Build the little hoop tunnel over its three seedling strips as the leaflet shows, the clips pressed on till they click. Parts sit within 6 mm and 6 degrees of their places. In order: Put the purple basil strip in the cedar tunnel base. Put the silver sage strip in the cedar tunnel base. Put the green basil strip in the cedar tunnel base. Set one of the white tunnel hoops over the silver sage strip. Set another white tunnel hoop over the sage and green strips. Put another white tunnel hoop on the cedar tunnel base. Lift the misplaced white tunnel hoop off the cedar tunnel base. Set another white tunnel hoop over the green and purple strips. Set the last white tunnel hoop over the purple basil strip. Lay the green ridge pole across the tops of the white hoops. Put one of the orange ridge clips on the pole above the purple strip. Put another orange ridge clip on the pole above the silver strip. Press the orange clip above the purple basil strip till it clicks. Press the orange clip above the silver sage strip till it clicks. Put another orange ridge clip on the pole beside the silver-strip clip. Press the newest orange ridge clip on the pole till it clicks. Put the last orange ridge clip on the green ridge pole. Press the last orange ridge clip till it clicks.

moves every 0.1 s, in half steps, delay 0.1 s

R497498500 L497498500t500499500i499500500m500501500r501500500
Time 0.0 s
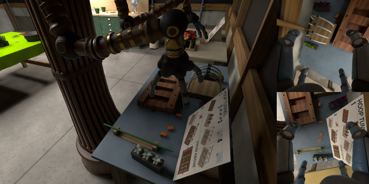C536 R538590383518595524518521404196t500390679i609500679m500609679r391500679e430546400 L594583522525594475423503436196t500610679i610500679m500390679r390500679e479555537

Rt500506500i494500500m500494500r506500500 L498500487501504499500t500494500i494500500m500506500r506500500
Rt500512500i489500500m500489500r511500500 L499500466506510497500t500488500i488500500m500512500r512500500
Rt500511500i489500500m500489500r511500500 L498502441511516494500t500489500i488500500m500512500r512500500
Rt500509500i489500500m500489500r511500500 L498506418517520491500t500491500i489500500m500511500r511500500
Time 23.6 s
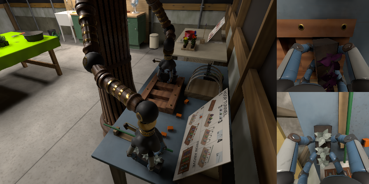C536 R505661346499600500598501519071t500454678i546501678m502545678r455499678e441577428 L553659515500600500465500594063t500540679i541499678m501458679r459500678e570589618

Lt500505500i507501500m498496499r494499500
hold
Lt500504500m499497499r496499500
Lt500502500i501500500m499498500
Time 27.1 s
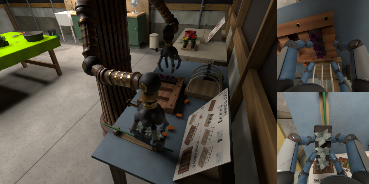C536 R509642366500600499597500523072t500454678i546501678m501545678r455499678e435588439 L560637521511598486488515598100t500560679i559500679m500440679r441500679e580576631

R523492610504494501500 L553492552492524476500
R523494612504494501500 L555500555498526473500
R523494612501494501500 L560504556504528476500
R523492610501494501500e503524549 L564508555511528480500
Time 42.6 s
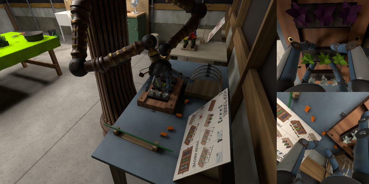C536 R539624430537590476546505588024t500478679i643500660m500521678r354500658e413590443 L542658487500600499594500535081t500550679i549501679m499449678r449499679e608542554

Ri504500496 Li504499500m501498500r498500500
Lt500499500i498500500m500501500r501500500
R504498504 L499488501t500492500i491500500m500507500r508500500
R512498508 L499472501t500488500i488500500m500511500r512500500e507480496
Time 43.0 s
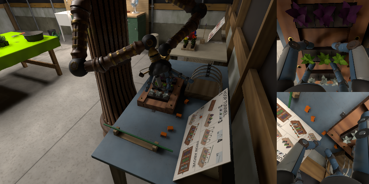C536 R539624430537590476546505588024t500478679i643500660m500521679r354500658e413590443 L542657487500600499594500535087t500553679i553500679m500447678r447500679e608542554

R519496512501500501500 L502450504496498496500t500488500i488500500m500511500r512500500e513470501
R524494515 L505430510491498492500t500488500i488500500m500511500r512500500e519464512
R532494522 L516418524483498489500t500488500i488500500m500511500r512500500e529456539
R539492526501498499500 L527416539474498487500t500490500i489500500m500511500r512500500
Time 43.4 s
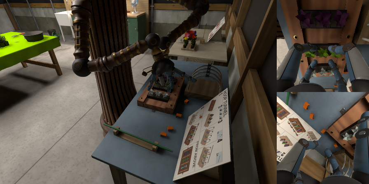C536 R544624432536591477546504589024t500478679i643500660m500521679r354500658e418590443 L543645488504600494593498536059t500538679i538500679m500459679r461500679e611536555

R545492528 L543428557470496485500t500495500i494500500m500510500r505500500
R545492528503500500500 L553444569470496485500t500497500i496500500m500504500r505500500
R545492528 L560462579476496485500i498500499r502500499
R545492526503498497500 L566476581483496486500t500496498i493500497m500504498r507500497
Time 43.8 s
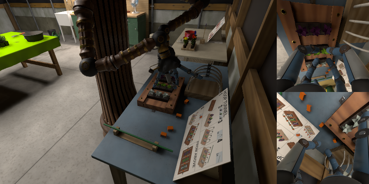C536 R554622438536591479546503589024t500478679i643500660m500521679r354500658e429590442 L553631500515595473592497539041t500530679i530500679m500469679r469500679e619528575

R545492526 L567488580493494487500t500499500i499500500m500502500r501500500
R543492524504498496500 L567492580500494489500t500501501i501500501
R543492524504498496500 L567494580507494490500t500502501e505442571
R542492523504498496500 L566492579508492491500e503436561
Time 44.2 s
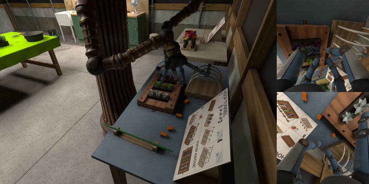C536 R564621443537591482545500589024t500478679i643500660m500521679r354500658e438588441 L569628517524592469590491542039t500529679i528500679m500471678r471500679e621520600

R543490524503498494500 L565492577510492493500e499438559
R543490524503500494500 L566492579511494491500e492450572
R542490526 L567492580514494494500e481464581
R542492528503498497500 L566492579515492495500e480466577
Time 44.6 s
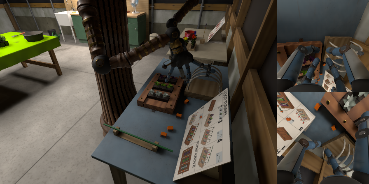C536 R575619449540590484544497590024t500478679i643500660m500521679r354500658e448586440 L585627534531592477587482546039t500529679i529500679m500471679r471500679e621507615

R543490527501498499500 L567492577517492494500e475476579
R543492524 L566492576514494494500e463492589
R543492524501500501500 L567492577510494493500e460484589
R543492524500500503500 L566492579505494491500e451488596
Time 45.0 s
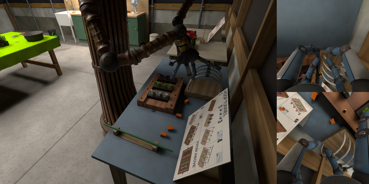C536 R585618455540591485544496590024t500478679i643500660m500521679r354500658e458583440 L600625552535593488584474548039t500529679i529500679m500471679r471500679e614502635

R543490524499500504500 L556492569501496493500e449492584
R543490524499498504500 L543494554500498494500e462488558
R543492524502498504500 L524496530500498494500e485484524
R543494524502500504500 L507498510e497496506
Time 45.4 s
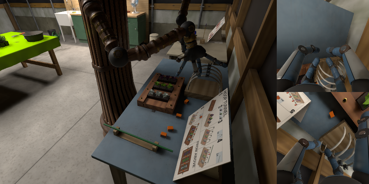C536 R595617460536592485543498590024t500478679i643500660m500521679r354500658e471577440 L612624565539592491582470550039t500530679i529500679m500471679r471500679e605499653

R545490523499500504500
R542492526499500504500 L496500499500500500500
R539488526500500503500
R533490523
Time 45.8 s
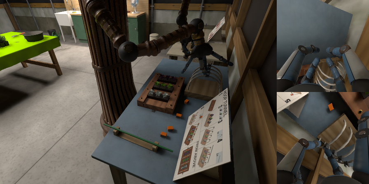C536 R605615465532594485544500590024t500478679i643500660m500521679r354500658e484571443 L613624566540591491581470550039t500530679i529500679m500471679r471500679e604498654

R527492518500500500500
R520494511500500500500e527476509
R510496507
hold
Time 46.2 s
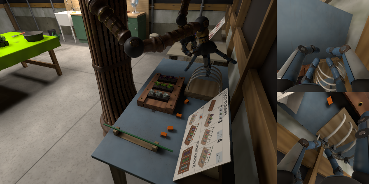C536 R612614469530594485544500590024t500478679i643500660m500521679r354500658e492565445 L613624566540591491581470550039t500530679i529500679m500471679r471500679e604498654

L497498500
hold
hold
hold
hold
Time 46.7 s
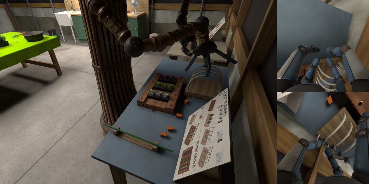C536 R612614469531594485544500590024t500478679i643500660m500521679r354500658e492565445 L613624566540591491581470550039t500530679i529500679m500471679r471500679e604498654

R496498499
hold
R496498499
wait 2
R496514499
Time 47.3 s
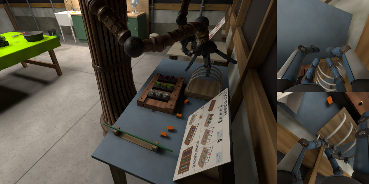C536 R611614469531594485544500590024t500478679i643500660m500521679r354500658e492565445 L613624566540591491581470550039t500530679i529500679m500471679r471500679e604498654

R496532499
R496540499
R497536497t500503500i503500497m500498500
R496528499t500505500m500496500
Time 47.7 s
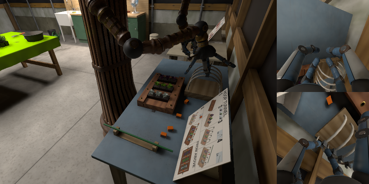C536 R611621468531594485544500590024t500478679i643500660m500521679r354500658e491568446 L613624566540591491581470550039t500530679i529500679m500471679r471500679e604498654

R496520502t500505500m500495500
R497510500500500500500t500505500m500495500
R497502500t500505500m500495500
Rt500501500m500499500
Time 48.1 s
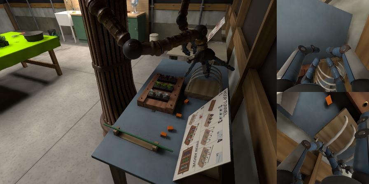C536 R611625468530594485544500590014t500484679i642500661m500517679r354500658e490569448 L613624566540591491581470550039t500530679i529500679m500471679r471500679e604498654

Rt500508494i502500498m500487492r502500501
Rt500517489i499500501m500475483r505500504
Rt500523484i495500504m500467476r508500506
R497494500i493500506m500469477r508500506
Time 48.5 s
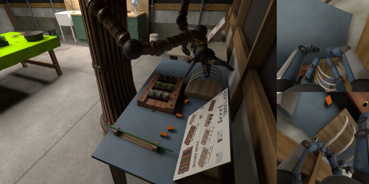C536 R611625468530594485544500590010t500485678i640500663m500515678r358500660e490569448 L613624566540591491581470550039t500530679i529500679m500471679r471500679e604498654

R497484500i492500506m500469478r508500506
R497470500t500521486i493500505r508500506
R497450500i495500503r508500505
R494432500r508500505
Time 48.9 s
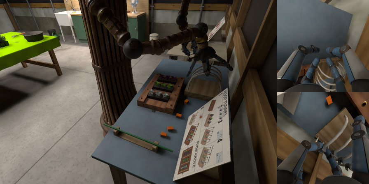C536 R611621468531594485544500590010t500486678i629500671m500515678r367500668e491568447 L613624566540591491581470550039t500530679i529500679m500471679r471500679e604498654

R484416496i501500499r508500505
R467408491r508500505
R440422485r509500505e478488465
R419442478
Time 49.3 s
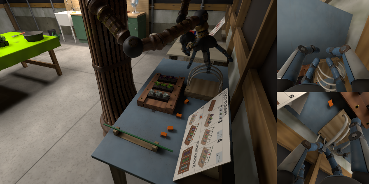C536 R607603467531594485544500590010t500486678i624500674m500515678r377500674e491565443 L613624566540591491581470550039t500530679i529500679m500471679r471500679e604498654

R404462473
R396478473500498503500r503500501
R394488472
R394494472
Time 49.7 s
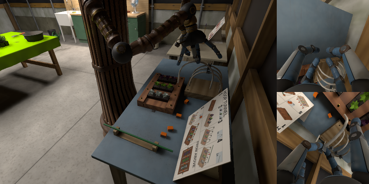C536 R586596462532594485543500590010t500486678i624500674m500515678r383500677e477569436 L613624566540591491581470550039t500530679i529500679m500471679r471500679e604498654

R394496472e420528480
R394496472500500503500e415500456
R394496472500498503500e410470432
R393496471e406448419
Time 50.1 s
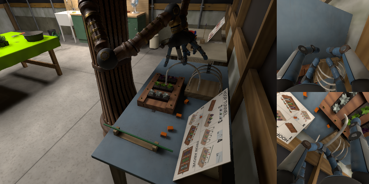C536 R564595456532593485542500591010t500486678i624500674m500515678r384500677e458575430 L613624566540591491581470550039t500530679i529500679m500471679r471500679e604498654

R393500471e403440422
R393502471e399462449
R394512472e392494483
R399524476503498503500e387512503
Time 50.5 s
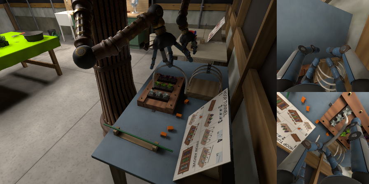C536 R542595450532593485542501591010t500486678i624500674m500515678r384500677e435565416 L613624566540591491581470550039t500530679i529500679m500471679r471500679e604498654

R413544479
R429562482
R457562490
R481550496
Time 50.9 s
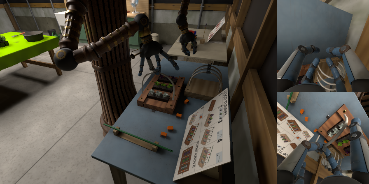C536 R525606446532594486541500591010t500486678i624500674m500515678r384500677e411569420 L613624566540591491581470550039t500530679i529500679m500471679r471500679e604498654

R494528497
R497508500
hold
hold
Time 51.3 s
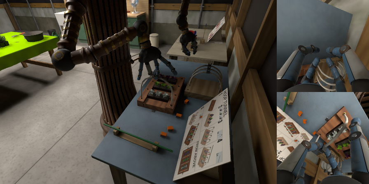C536 R524611446531594486541500591010t500486678i624500674m500515678r384500677e407570422 L613624566540591491581470550039t500530679i529500679m500471679r471500679e604498654

R496506499
R496512499
R497514500
R497514500
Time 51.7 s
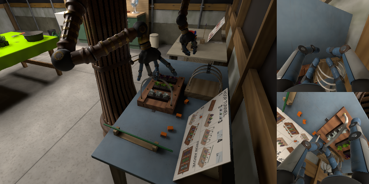C536 R524613445531594486541500591010t500486678i624500674m500515678r384500677e406570422 L613624566540591491581470550039t500530679i529500679m500471679r471500679e604498654

R497520500
R497526500
R497532500
R496534502
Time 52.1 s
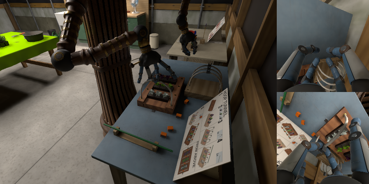C536 R524618445531594486541500591010t500486678i624500674m500515678r384500677e405571423 L613624566540591491581470550039t500530679i529500679m500471679r471500679e604498654

R496532502
R496524499
hold
R497502500
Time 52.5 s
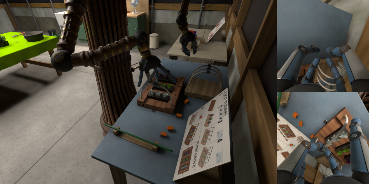C536 R524624445531594486541500591010t500486678i624500674m500515678r384500677e403572425 L613624566540591491581470550039t500530679i529500679m500471679r471500679e604498654

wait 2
Rt500516490i504500497m500475484r501500500
Rt500506497i501500499m500491495r501500500
Rt500499500i501500500m500501500r499500500
Rt500499500m500501500r499500500
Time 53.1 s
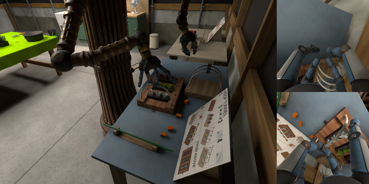C536 R524624445531594486541500591011t500485678i621500676m500515678r385500677e403573425 L613624566540591491581470550039t500530679i529500679m500471679r471500679e604498654

Rt500498499m500501499
Rt500498499m500502499
Rt500497500i505500497m500503500r495500497
Ri504500498
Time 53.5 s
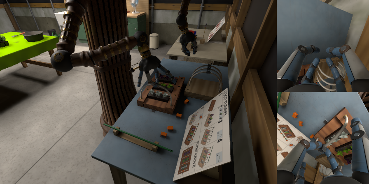C536 R524624445531594486541500591017t500482678i625500674m500518678r383500676e403573425 L613624566540591491581470550039t500530679i529500679m500471679r471500679e604498654

R497496500t500498501i510500493m500502501r486500493
R497486500t500498501i510500493m500502501r482500489
R499470501i510500493r481500488
R509452505i510500492r486500489
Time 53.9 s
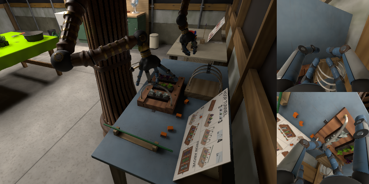C536 R524622445531594486541500591021t500480679i635500667m500520678r367500668e404572424 L613624566540591491581470550039t500530679i529500679m500471679r471500679e604498654

R523442511t500499500m500501500r491500493
R552452521500500497500r496500496
R577470532498500496500i505500496r495500496
R592486537498500493500r495500496
